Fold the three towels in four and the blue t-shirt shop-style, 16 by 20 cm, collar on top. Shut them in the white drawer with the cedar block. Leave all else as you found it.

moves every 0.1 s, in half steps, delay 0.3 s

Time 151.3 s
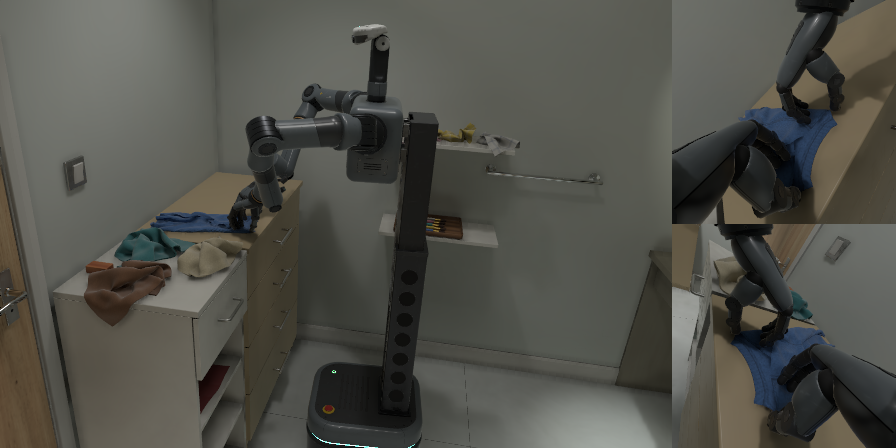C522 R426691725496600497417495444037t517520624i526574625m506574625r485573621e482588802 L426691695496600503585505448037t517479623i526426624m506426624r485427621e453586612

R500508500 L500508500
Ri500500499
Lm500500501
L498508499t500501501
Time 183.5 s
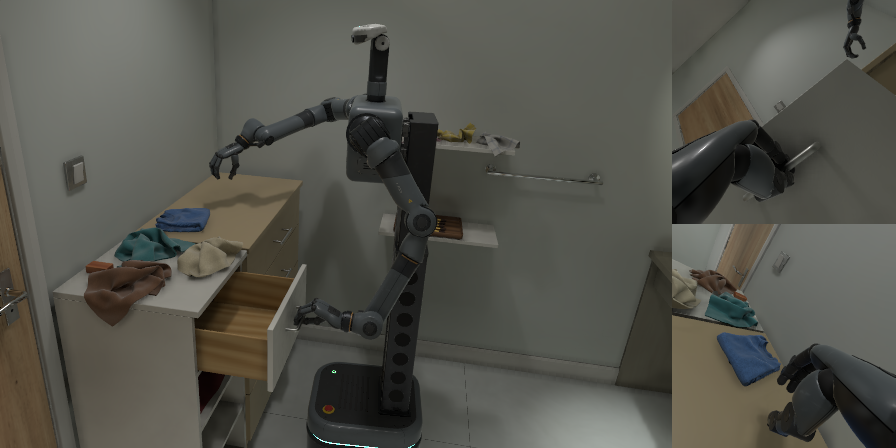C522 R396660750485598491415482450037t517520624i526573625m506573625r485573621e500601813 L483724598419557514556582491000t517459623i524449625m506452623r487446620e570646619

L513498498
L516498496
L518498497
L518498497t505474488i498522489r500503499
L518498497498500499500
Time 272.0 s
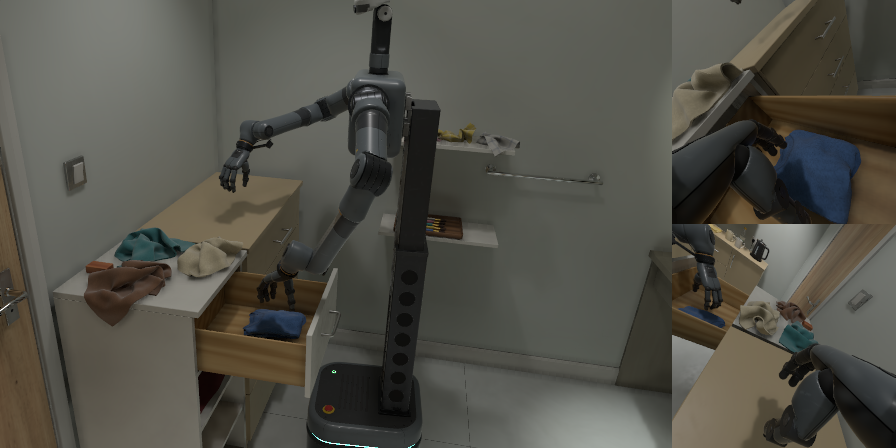C522 R415661724500600500450500413058t517510623i527584624m506584624r484584621e494598801 L467716611507600495574492434087t517505624i528402625m506401625r483402621e526597571

L499500498
hold
hold
hold
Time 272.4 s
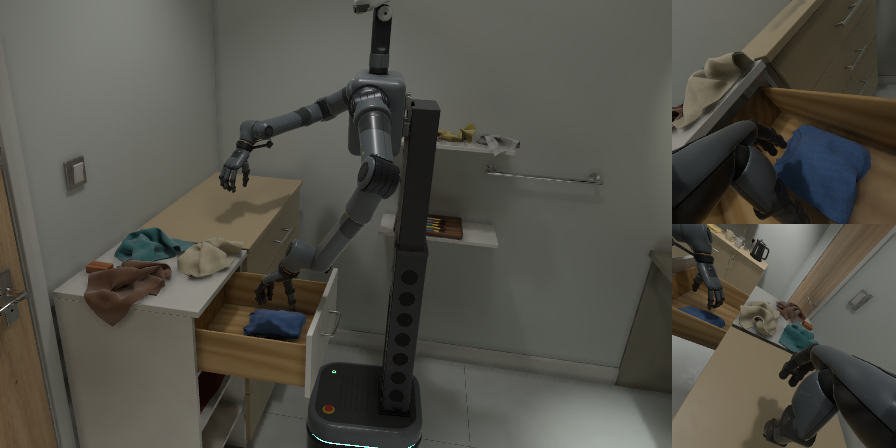C522 R415661724500600500450500413058t517510623i527584624m506584624r484584621e494598801 L466717610507600495582491443087t517505624i528402625m506401625r483402621e531599572

Re492480506
Re482454511
Re476440511
Re473436506
Re474436502
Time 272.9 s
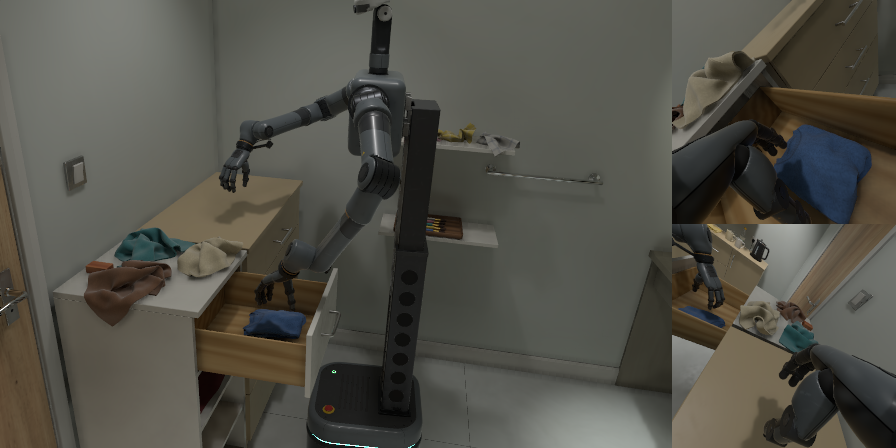C522 R415661724500600500450500413058t517510623i527584624m506584624r484584621e493597802 L466717610507600495582491443087t517505624i528402625m506401625r483402621e531599572

Re475438499
Re475440494
Re474440490
Re475444486
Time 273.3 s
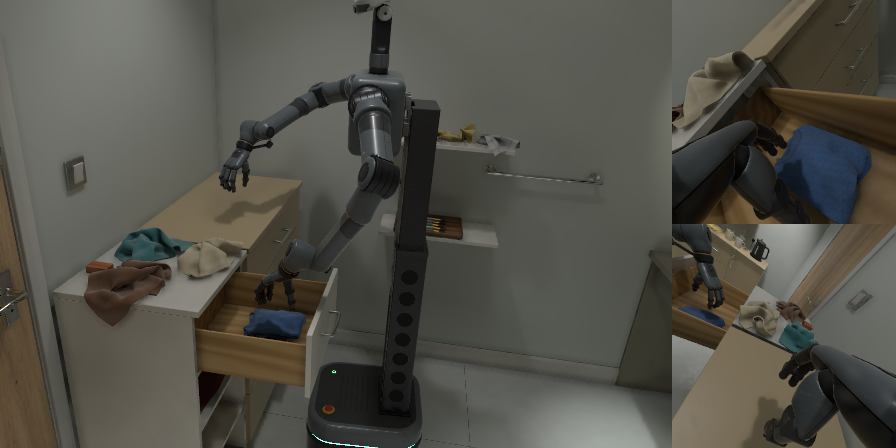C522 R414661724500600501450500413058t517510623i527584624m506584624r484584621e487583803 L466716610507600495582491443087t517505624i528402625m506401625r483402621e531599572

R501498498e478444485
Re475444478 Le501498498
Re475442473
R499500498500502500500t500504500i500495500m500496500r500496500e479454475 L500496500t500497500i500503500m500504500r500504500
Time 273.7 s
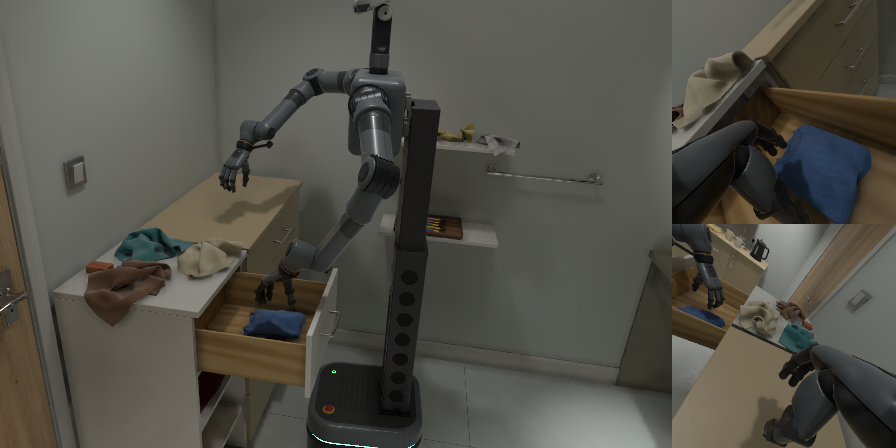C522 R415661724500600501451500413058t517510623i527584624m506584624r484584621e482570801 L466716610507600495582491443087t517505624i528402625m506401625r483402621e531599572

R501502490500506500500t500510500i499490500m500491500r501491500e488486486 L498490499501498498500t500491500i499508500m500509500r501510500
R506504475500510500500t500502500i500498500m500499500r500495500e498516499 L494482498501494498500t500489500i499510500m500512500r501512500
R508506461499516498500t500508499i500497500m500499499r500495500e504548507 L490474497499492498500t500490500i499510500m500512500r501512500
R506508452498522499500t500501500i500498500m500497500r500497500e508570509 L489468495497492495500t500491500i499510500m500512500r501512500
